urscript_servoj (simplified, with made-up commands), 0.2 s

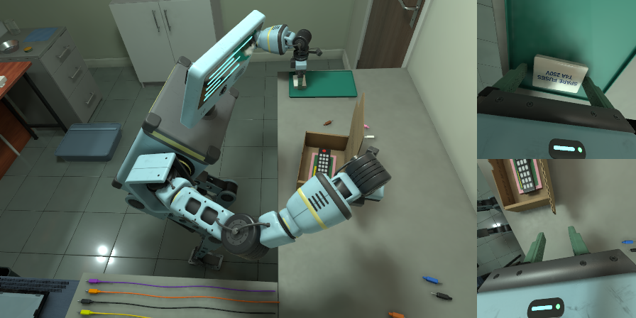R joints 139 34 -73 64 -74 103 -49, 630 -222 194, 3 35 -94, 100 -7 0, 45. L joints 135 86 -91 99 -88 97 20, 445 545 20, 0 0 -100, 12 -99 0, 109. Torso joints 246. Base. Camera 478 -726 927, -19 62 -76, 98 19 -9
right: servoj([2.4314, 0.5949, -1.2795, 1.1233, -1.2837, 1.7960, -0.8495])
right: rq_move(150)
left: servoj([2.3599, 1.5067, -1.5921, 1.7272, -1.5431, 1.6978, 0.3456])
left: rq_move(2)
set_torso([0.246])
set_base([0.000, 0.000, 0.0000])

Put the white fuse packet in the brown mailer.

left: rq_move(11)
